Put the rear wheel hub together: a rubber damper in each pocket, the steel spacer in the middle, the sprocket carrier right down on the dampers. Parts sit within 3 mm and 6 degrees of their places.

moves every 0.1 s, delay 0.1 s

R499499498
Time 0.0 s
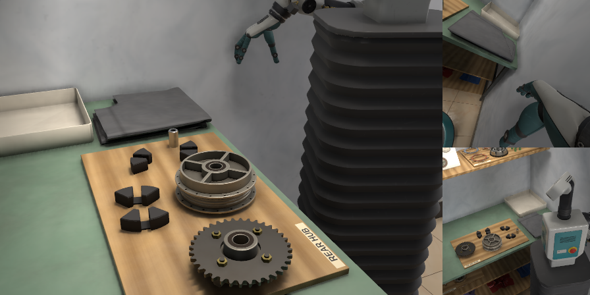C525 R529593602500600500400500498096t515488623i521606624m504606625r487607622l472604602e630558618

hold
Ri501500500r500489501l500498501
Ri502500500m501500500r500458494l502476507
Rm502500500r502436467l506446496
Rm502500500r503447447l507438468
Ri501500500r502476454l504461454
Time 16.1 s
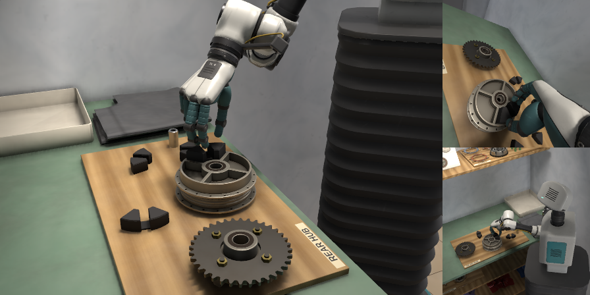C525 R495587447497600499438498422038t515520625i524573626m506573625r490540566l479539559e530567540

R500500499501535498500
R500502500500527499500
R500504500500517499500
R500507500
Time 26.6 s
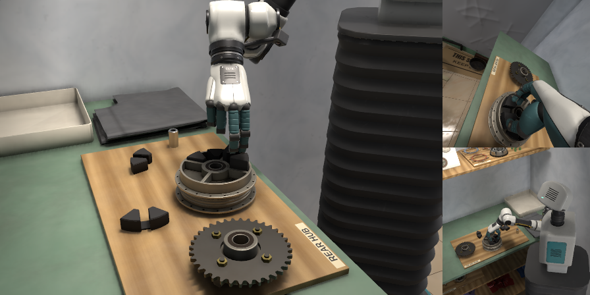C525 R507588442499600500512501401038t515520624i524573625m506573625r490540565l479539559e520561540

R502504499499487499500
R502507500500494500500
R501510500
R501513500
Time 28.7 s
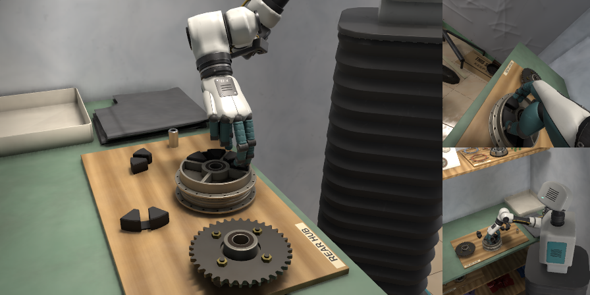C525 R506591441500600500534500406053t515514625i524584625m506582625r490540566l479539559e516559538

R463488472500515501500i500495500
R459498469500516500500t500501500i500495500
R458503468500516500500
R458507469500516500500
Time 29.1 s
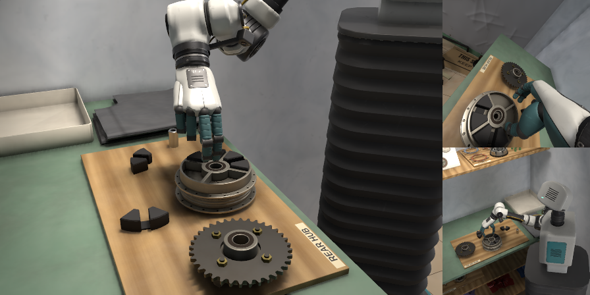C525 R492586431500600500516500401052t515513624i524581625m506580625r490540566l479539559e515558525

R459510470500515501500
R461513472500515501500
R464516474500514501500
R469518477500512501500
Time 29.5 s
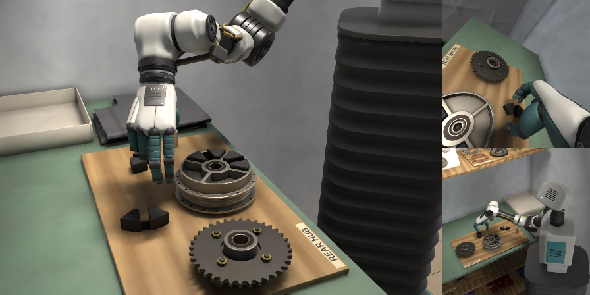C525 R475590419501600500495500400052t515513624i524580625m506580625r490540566l479539559e517555509

R474519481499510502500
R483518488499507502500
R490516493
R496510498500502501500
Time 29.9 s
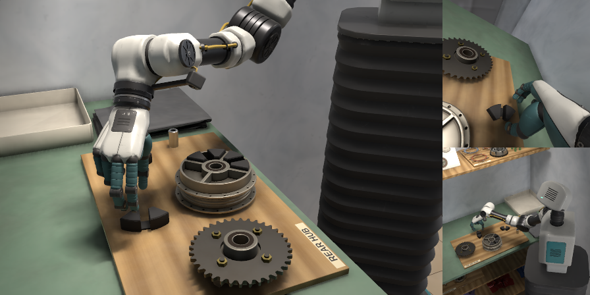C525 R464598411500600500482500402052t515513624i524580625m506580625r490540566l479539559e518550496

R499504500
R501501501
hold
hold
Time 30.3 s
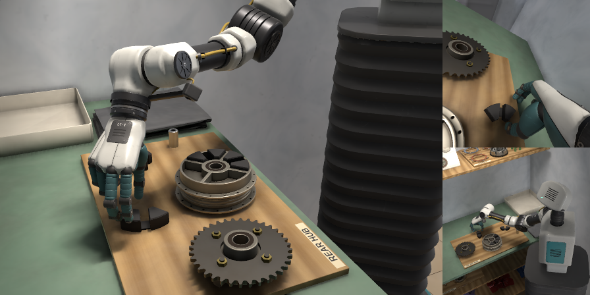C525 R463601410500600500480500402052t515513624i524580625m506580625r490540566l479539559e519549494

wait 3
R502497501
R502497502
hold
hold
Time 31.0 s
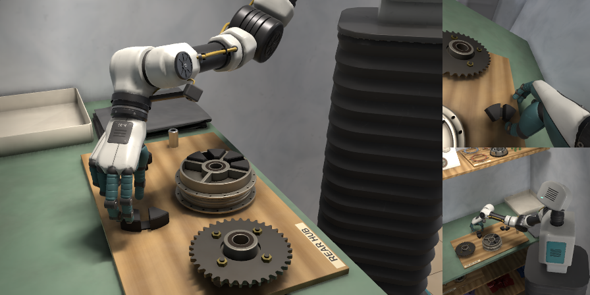C525 R463601410500600500480500402052t515513624i524580625m506580625r490540566l479539559e519550494

hold
R501503501500501500500t500504500i500495500m500495500
R501508501
R502512501t500504500i500495500m500495500
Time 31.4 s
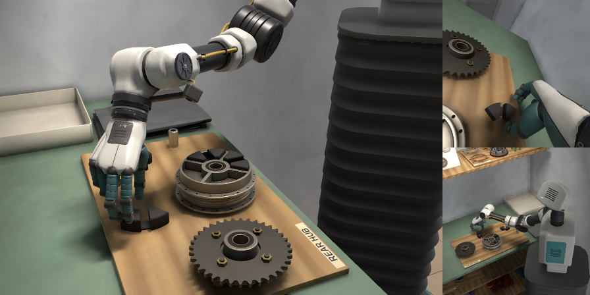C525 R463602411500600500479500402048t515515624i524578625m506578625r490540566l479539559e519550495

R502510501t500504500i500495500m500495500
R502506501t500504500i500495500m500495500
R501503501t500504500i500495500m500495500
Rt500504500i500495500m500495500
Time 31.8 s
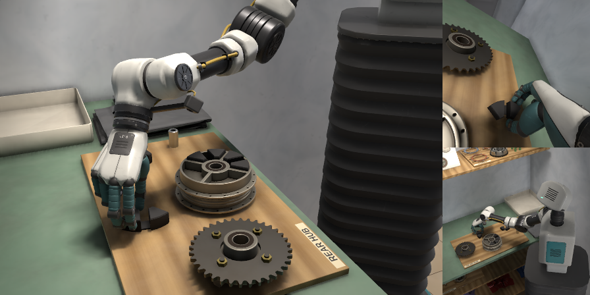C525 R463607411500600500479500402037t515520625i524572625m506571625r490540566l479539559e520550494

Rt500505500i500495500m500495500
Rt500505500i500495500m500495500
Rt500501500i500499500m500499500
Rt501511497i499495498m500496498r500500499l500500499
Rt502522494i498491497m500491496r500500497l500500498
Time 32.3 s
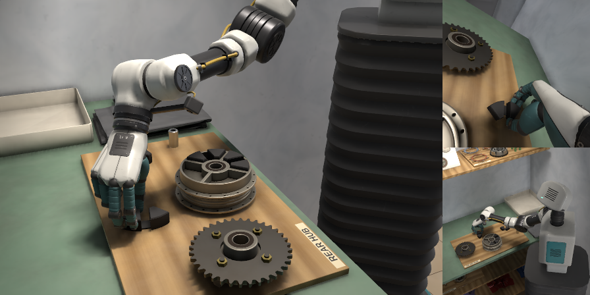C525 R463607410500600500479500402031t515521625i524568626m506567626r490540566l479539559e520550493

Rt503530490i498486496m499487495l501500497
R502495501t502528491m499487495r500500497
R502486501i498486496m499486495r500500497l501501497
R503476502i498486496r500500497
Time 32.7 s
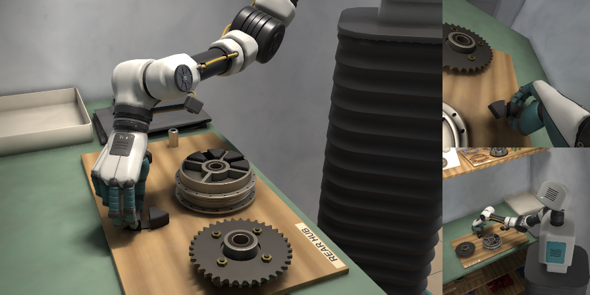C525 R463606411500600500479500402026t515525624i524567625m506566625r490540563l479539556e520550494

R509463504500499500500m500487495r500500497l500500498
R517455507500498500500r500500497l500500498
R528454512500496500500
R537460517500495500500
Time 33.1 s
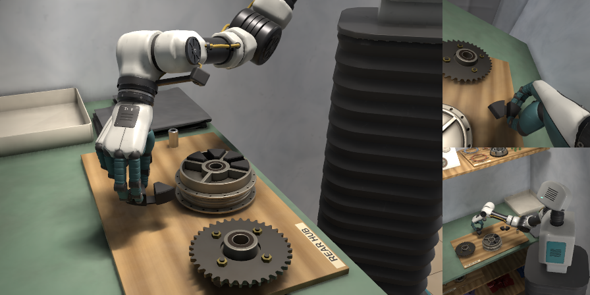C525 R467593412499600500481500402026t515525624i523566625m506566625r490540559l479539554e519552498

R547471520500494499500t502527491r500501498l500501498
R550480521500493499500
R550491521500493499500
R546499520500494499500r499501499l500501499
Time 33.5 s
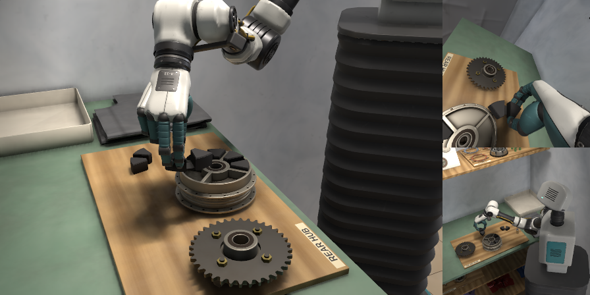C525 R484583420499600500489499401026t515525624i523566625m506566625r490540557l479540552e520558510

R536507516500495499500
R524511510
R513511505501498500500r500502499
R506509501
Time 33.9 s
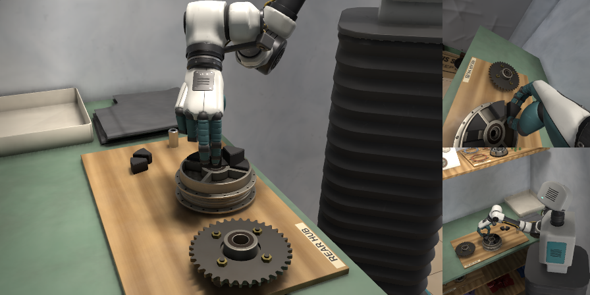C525 R496586425500600499494499400026t515525624i523566625m506566625r490541556l478541551e525564518

R502505500
R502504500
hold
hold
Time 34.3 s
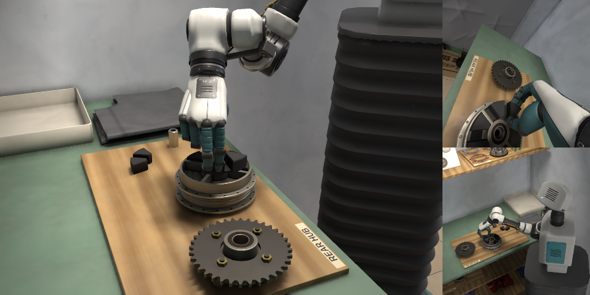C525 R497588425500600500495500400026t515525624i523566625m506566625r490543556l478541551e526565519

hold
R502500501500498500500
R502503501500496500500
R502506501
R501506501
